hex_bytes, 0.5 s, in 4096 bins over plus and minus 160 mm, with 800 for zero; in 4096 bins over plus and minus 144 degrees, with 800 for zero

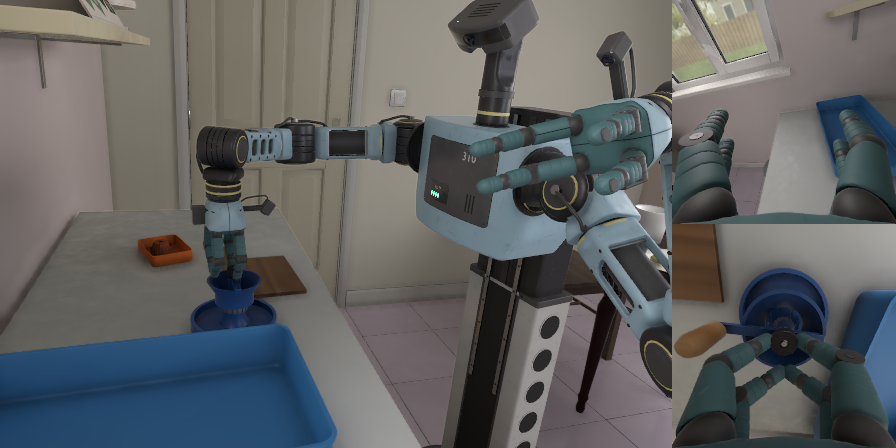R -176 369 815, 1 100 0, 43 0 -90, 19, tips 19 -17 130, 19 18 131, -19 6 126, -19 -5 126. L 178 71 417, -87 22 -43, -37 26 89, 112, tips 19 66 131, 19 -66 131, -19 -66 131, -19 66 131. Base. Camera 495, 2 31 95, 100 -7 0

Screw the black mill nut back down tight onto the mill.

87F720802803800B65F728037F280180080D80D80080E80D8007F2803800800800800800800000800800800800800800800800800800800800800800800
